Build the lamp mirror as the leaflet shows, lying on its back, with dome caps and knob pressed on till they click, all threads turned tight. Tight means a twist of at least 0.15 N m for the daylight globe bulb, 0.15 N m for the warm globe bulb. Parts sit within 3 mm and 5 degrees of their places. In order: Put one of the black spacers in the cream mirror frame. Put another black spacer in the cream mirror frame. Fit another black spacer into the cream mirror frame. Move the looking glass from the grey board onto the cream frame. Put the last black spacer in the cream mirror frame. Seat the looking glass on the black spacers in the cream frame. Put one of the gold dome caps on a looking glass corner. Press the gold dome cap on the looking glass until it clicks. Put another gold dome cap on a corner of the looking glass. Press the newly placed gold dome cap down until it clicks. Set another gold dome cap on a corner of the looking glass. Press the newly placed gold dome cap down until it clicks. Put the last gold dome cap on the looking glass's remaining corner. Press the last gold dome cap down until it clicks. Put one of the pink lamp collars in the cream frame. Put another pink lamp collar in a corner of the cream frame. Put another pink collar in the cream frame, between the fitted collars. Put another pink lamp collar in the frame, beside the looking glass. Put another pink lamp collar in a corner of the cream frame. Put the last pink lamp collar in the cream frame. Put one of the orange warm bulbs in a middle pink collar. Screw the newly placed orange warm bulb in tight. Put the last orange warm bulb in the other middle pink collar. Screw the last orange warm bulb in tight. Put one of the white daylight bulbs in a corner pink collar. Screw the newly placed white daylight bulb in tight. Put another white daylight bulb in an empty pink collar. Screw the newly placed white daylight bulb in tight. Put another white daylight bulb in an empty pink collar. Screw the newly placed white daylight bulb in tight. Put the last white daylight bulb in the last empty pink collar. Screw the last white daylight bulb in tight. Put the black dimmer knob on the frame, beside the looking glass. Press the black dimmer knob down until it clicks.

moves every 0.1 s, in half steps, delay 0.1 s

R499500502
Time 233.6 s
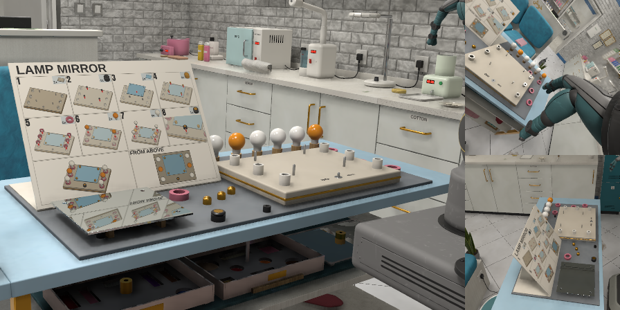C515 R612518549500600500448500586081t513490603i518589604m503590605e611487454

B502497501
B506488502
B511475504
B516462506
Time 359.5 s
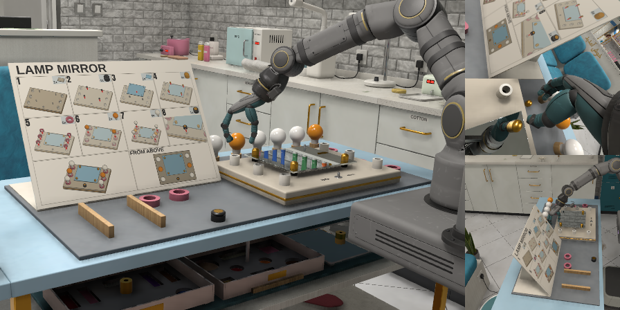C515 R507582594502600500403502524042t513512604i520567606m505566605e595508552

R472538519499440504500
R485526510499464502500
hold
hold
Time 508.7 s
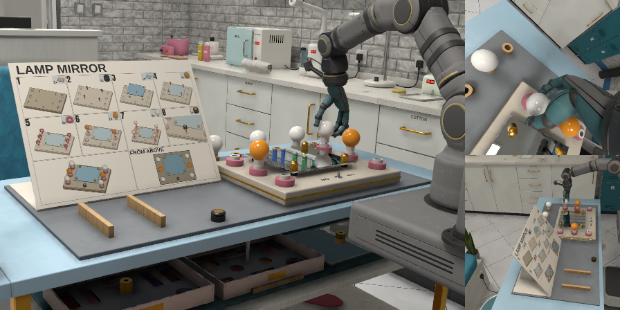C515 R564578620461589476576546545049t513508604i520569605m505570605e594503547

R491498508502348501500
R490500505502348501500
R491500503502350501500
R490500499500350500500
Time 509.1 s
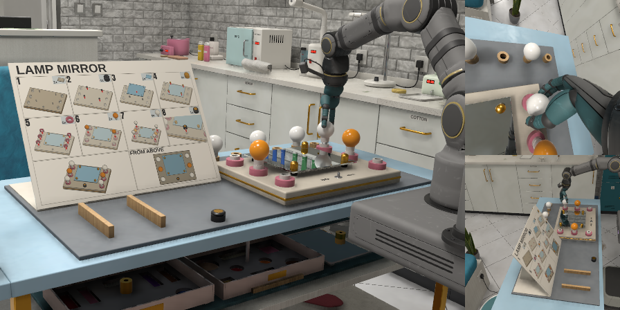C515 R564578621491589455518545587048t513509604i520570605m505570605e599504550

R490500497500350500500
R491498495500348500500
R492498493500348500500
R494498492500348500500
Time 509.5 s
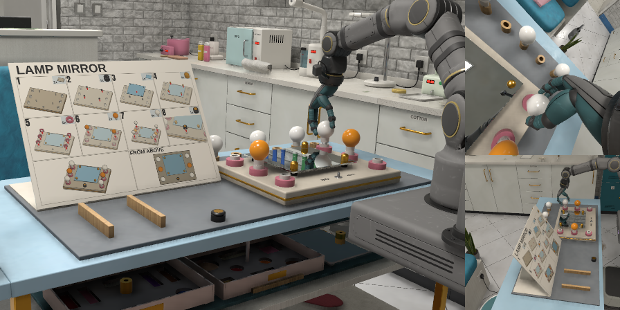C515 R563578620527589463448546572048t513509604i520570605m505570605e603506553

R495500490500348500500e523532528
R499500489500348500500
R501498490500348500500
R503498490498348499500
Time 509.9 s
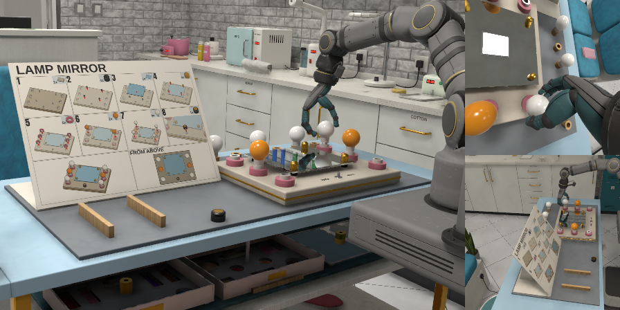C515 R563578620546589495412546510048t513509604i520570605m505570605e606510557

R503500490498348499500
R505500491498348499500
R509500492498350501500
R511500493498350501500
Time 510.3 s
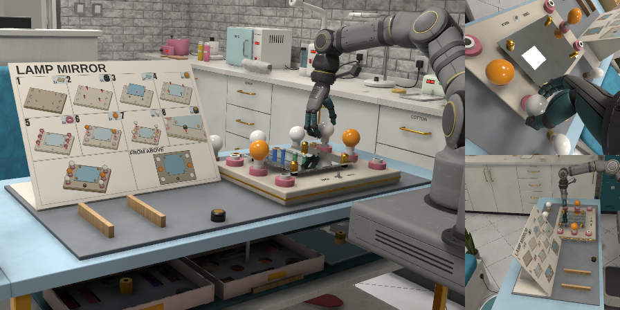C515 R563578619534589530434546441048t513509604i520570605m505570605e607514560

R512500495498350501500
R511500497500348500500
R511500499502356501500
R508498500502394501500
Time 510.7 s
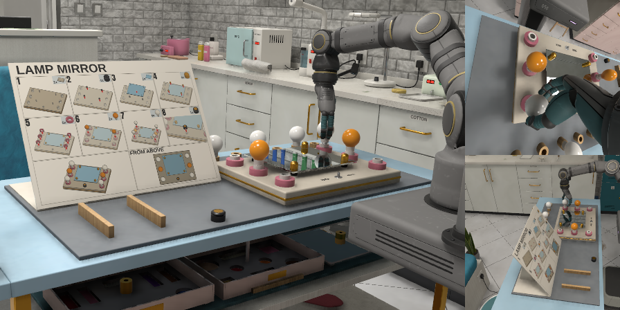C515 R564578619501589545498545411048t513509604i520570605m505570605e609516561

hold
R500498500500476500500
R500500500
hold
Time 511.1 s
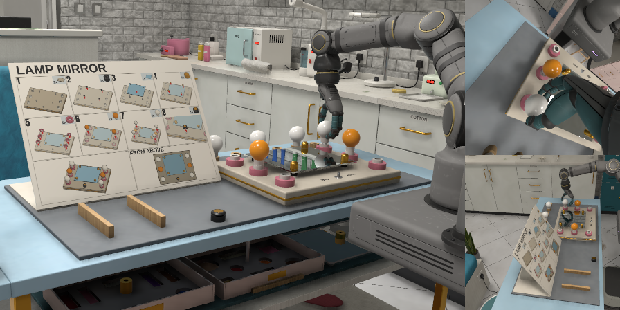C515 R564578619484589543530546416048t513509604i520570605m505570605e610515560

hold
R500500500500502500500t500506500i500495500m500495500
R500500500500504500500
R499500502500506500500i500495500m500495500
R500500500500508500500t500499500i500495500m500495500e503504503
